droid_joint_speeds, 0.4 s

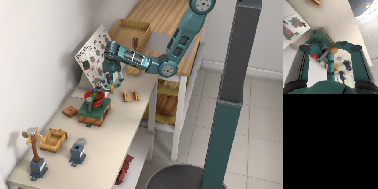R joints -18 14 101 -41 -106 -111, 455 48 194, -1 0 -100, -40 92 1, 28, tips 0 -21 152, 19 11 152, -20 11 152. Torso joints 835. Base. Camera -31 1494 1229, 18 -79 -58, -97 -25 4

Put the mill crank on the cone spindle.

[0.28, 0.13, -0.20, 0.09, 0.27, -0.19, 0.82, 0.000, 0.000, 0.000, 0.000, 0.000, 0.000, 0.000, 0.000, 0.000, 0.000, 0.000, 0.000, 0.000]
